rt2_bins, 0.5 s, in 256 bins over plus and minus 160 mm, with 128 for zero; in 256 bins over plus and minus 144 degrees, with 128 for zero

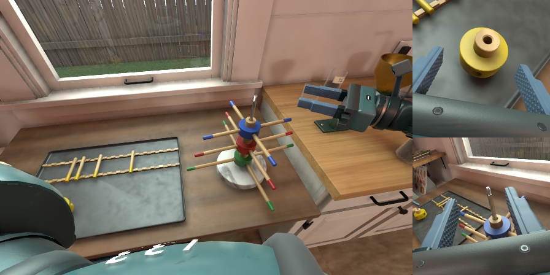R 542 -54 376, 19 98 -7, 98 -19 -1, 56. L 151 569 78, 72 -33 -61, -42 -91 -1, 88. Base. Head 21 45. Camera 105 29 619, 66 25 -71, 36 -93 0

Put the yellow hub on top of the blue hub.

0 128 128 128 128 128 128 124 146 117 111 128 128 128 51 128 128 128 128 128
